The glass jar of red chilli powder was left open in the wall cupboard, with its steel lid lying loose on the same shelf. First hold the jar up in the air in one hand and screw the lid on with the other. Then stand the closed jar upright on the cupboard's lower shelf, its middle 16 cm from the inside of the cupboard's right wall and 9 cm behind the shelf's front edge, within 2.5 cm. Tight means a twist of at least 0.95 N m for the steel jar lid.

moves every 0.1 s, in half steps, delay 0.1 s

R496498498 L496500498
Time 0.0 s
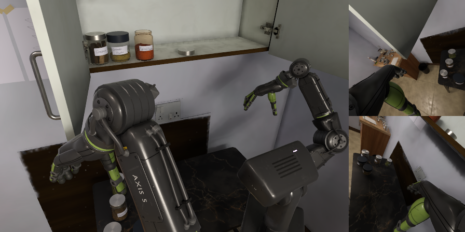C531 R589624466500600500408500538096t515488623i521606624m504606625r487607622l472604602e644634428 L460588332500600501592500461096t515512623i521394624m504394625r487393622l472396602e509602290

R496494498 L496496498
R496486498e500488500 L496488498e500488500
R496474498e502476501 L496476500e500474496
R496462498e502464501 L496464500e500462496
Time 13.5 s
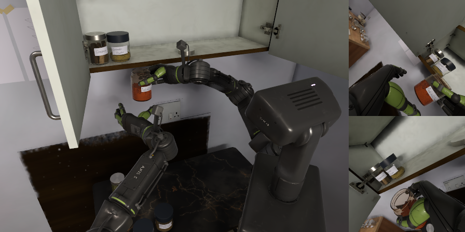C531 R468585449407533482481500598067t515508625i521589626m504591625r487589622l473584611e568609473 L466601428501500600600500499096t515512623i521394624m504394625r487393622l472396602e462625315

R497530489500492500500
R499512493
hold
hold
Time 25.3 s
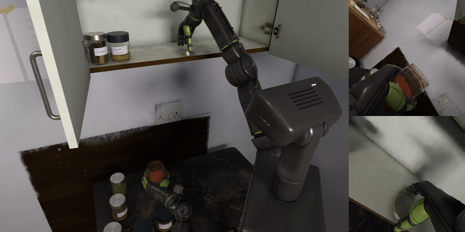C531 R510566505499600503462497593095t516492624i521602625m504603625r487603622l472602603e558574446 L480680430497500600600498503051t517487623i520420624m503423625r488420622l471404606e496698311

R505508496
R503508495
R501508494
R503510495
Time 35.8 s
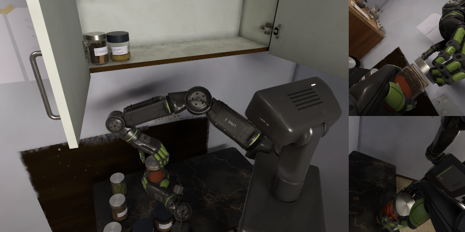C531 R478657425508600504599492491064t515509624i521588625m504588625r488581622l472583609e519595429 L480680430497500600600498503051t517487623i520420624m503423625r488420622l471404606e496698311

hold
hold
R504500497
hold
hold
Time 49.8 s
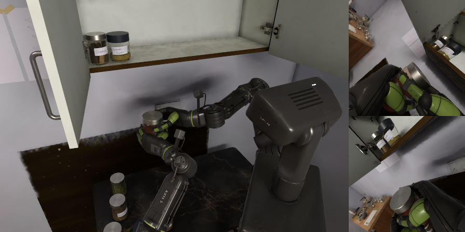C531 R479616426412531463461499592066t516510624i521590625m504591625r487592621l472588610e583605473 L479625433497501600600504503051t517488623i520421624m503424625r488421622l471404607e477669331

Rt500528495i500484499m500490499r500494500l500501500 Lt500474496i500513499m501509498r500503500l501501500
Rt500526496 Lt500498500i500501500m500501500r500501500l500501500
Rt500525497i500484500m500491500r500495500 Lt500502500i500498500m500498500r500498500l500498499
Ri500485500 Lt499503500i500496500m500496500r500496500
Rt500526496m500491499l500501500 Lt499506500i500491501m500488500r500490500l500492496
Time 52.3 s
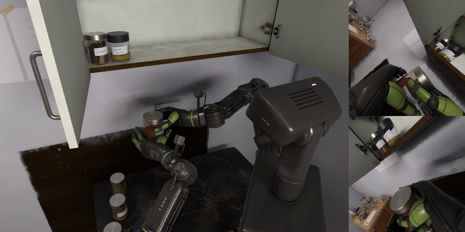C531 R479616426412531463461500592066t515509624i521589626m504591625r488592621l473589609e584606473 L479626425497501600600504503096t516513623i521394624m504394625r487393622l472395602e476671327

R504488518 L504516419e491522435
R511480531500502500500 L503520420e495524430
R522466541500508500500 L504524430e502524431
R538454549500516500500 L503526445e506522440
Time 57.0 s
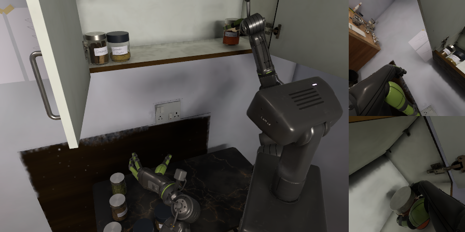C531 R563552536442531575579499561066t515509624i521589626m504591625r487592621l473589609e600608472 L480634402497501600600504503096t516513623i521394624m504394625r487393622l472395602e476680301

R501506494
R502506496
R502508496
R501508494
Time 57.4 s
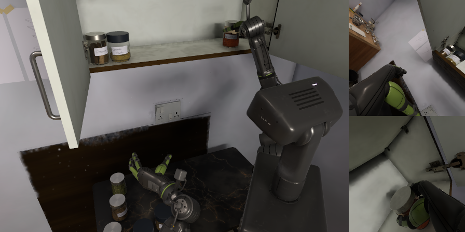C531 R563555536442531575579499561066t515509624i521589626m504591625r487592621l473589609e601610473 L480634402497501600600504503096t516513623i521394624m504394625r487393622l472395602e476680301

R502496496
R503494499
hold
hold
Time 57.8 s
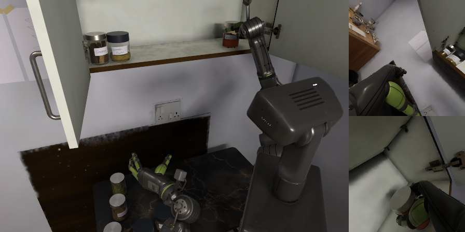C531 R563555536442531575579499561066t516509624i521589626m504590625r488592621l473589609e601611473 L480634402497501600600504503096t516513623i521394624m504394625r487393622l472395602e476680301

Rt500534494i499481499m500490499r501494501
hold
Rt500527496i499485499m500492499r501495500
Rt500510500i500494500m500497500r500498500
Rt501499500i500501500m500501500r500501499l500501500
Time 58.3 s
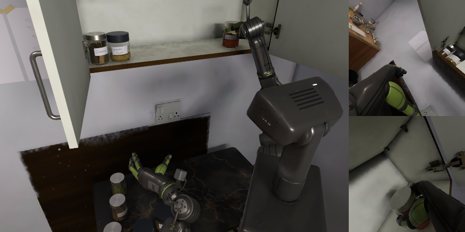C531 R563555536442531575579499561066t516509624i521589625m504590625r488592622l473589609e601611473 L480634402497501600600504503096t516513623i521394624m504394625r487393622l472395602e476680302

Rt501497500i501503500m500503500r500503500l500503499
Rt501496500i500505500m500505500r500505500l500505498
Rt500482499i500511500m500515500r500514500l500511495
Rt499480498i500511500m500513500l500509496
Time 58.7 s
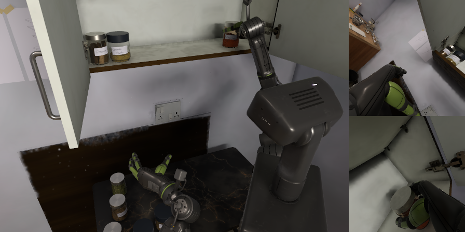C531 R563555536442531575579499561075t516504624i521594625m504595625r488596622l473592608e601611473 L480634402497501600600504503096t516513623i521394624m504394625r487393622l472395602e476680301

Rt499486498r500507500
R502498496t499496499i500504499r500502500l499507496
hold
Rt500501500
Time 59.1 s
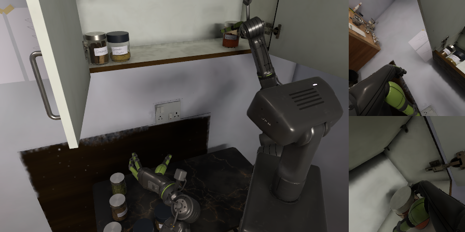C531 R563555536442531575579499561096t515487623i521604625m504606625r488607622l473601604e601611473 L480634402497501600600504503096t516513623i521394624m504394625r487393622l472395602e476680302

hold
hold
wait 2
R503496495
R504496493
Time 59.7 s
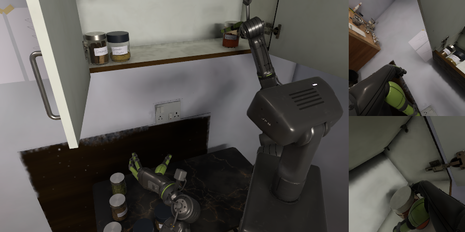C531 R563555536442531575579499561096t515488623i521606624m504606625r488607621l473601604e601611473 L480634402497501600600504503096t516513623i521394624m504394625r487393622l472395602e476680302

R511494483504500502500
R518494473504500505500
R529492461508500506500
R537488449510500507500
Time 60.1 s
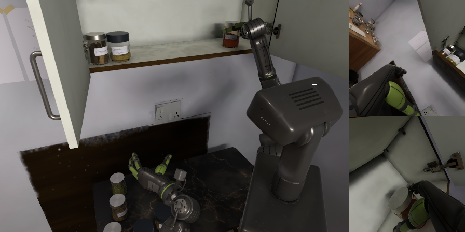C531 R565555533442529576579500561096t515488623i521606624m504606625r488607621l473601604e602612473 L480634402497501600600504503096t516513623i521394624m504394625r487393622l472395602e476680302

R542488436511500510500
R545490426511500510500
R542492427510500507500
R535492432508500506500
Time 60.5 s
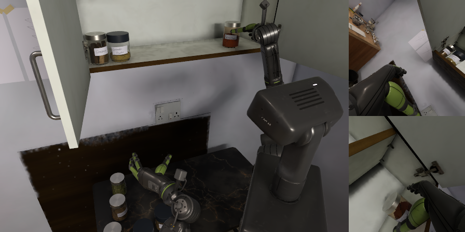C531 R574553520440519578579500561096t515488623i521606624m504606625r488607621l473601604e606616473 L480634402497501600600504503096t516513623i521394624m504394625r487393622l472395602e476680302

R527494448504500505500
R517496466504500502500
R509498482
hold
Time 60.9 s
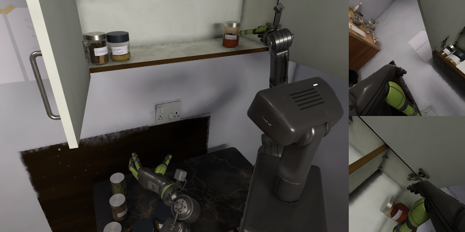C531 R580552509440513579579500561096t515488623i521606624m504606625r488607621l473601604e608618472 L480634402497501600600504503096t516513623i521394624m504394625r487393622l472395602e476680301

R500496496
hold
hold
hold
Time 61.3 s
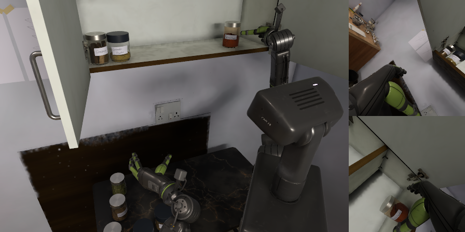C531 R580552509440513579579500561096t515488623i521606624m504606625r488607621l473601604e608618472 L480634402497501600600504503096t516513623i521394624m504394625r487393622l472395602e476680302

hold
hold
hold
hold
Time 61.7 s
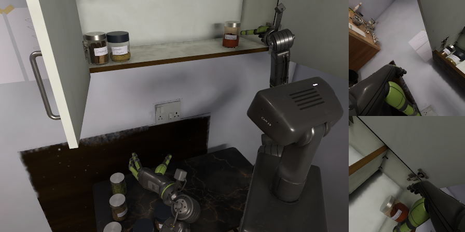C531 R580552509440513579579500561096t515488623i521606624m504606625r488607621l473602604e608618472 L480634402497501600600504503096t516513623i521394624m504394625r487393622l472395602e476680302

hold
hold
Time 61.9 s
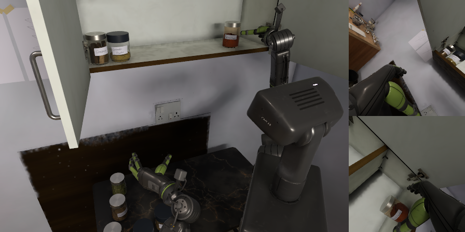C531 R580552509440513579579500561096t515488623i521606624m504606625r488607621l473602604e608618472 L480634402497501600600504503096t516513623i521394624m504394625r487393622l472395602e476680302

hold
hold
hold
hold
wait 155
done
